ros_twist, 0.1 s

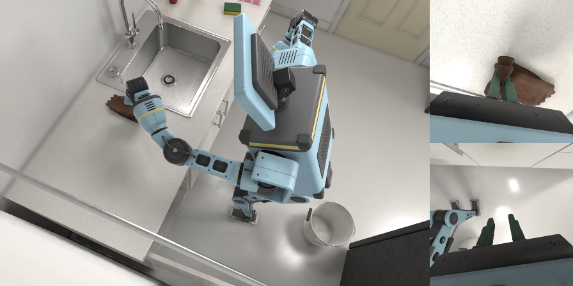R 172 -414 658, 2 1 -100, 17 -98 0, 30. L 658 64 942, 10 1 -100, 98 16 10, 8. Base. Camera 199 672 2173, 7 -43 -90, -95 -31 7

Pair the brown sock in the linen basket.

right_twist: {linear: {x: 0.000, y: 0.000, z: 0.000}, angular: {x: 0.00, y: 0.00, z: 0.00}}
right_gripper: {position: 0.030}
left_twist: {linear: {x: 0.005, y: -0.003, z: 0.086}, angular: {x: 0.00, y: 0.00, z: 0.00}}
left_gripper: {position: 0.005}
cmd_vel: {linear: {x: 0.000, y: 0.000}, angular: {z: 0.00}}
